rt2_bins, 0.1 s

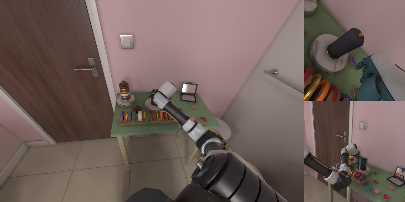R 454 -538 121, -13 -19 -97, 80 -60 1, 56, tips 15 -2 125, 14 95 126, 6 43 74, -10 40 66, -21 39 60. Head -41 38. Camera 89 -63 650, 55 -52 -66, -66 -75 4

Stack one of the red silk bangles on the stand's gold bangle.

0 123 133 128 117 136 129 107 128 128 128 128 128 128 128 128 128 128 128 128 128 128 128 128 128
